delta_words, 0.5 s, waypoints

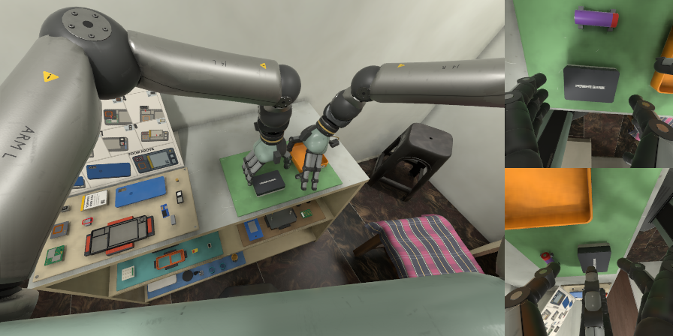R 130 543 409, -47 87 -15, 32 1 -95, 79, tips 0 -50 145, 23 101 130, 0 47 147, -23 101 130. L 47 538 378, -1 100 -1, 95 1 32, 113, tips 0 66 145, 23 -65 147, 0 -65 147, -23 -65 147. Base. Camera 625, 0 81 58, 100 0 0

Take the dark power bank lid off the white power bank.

R left 20 down 45 near 19 open 1t500500500i500502499m500500500r500502499 L right 5 down 54 near 6 ccw 1 open 1t500500500i500500500m500500500r500500500 B500500500
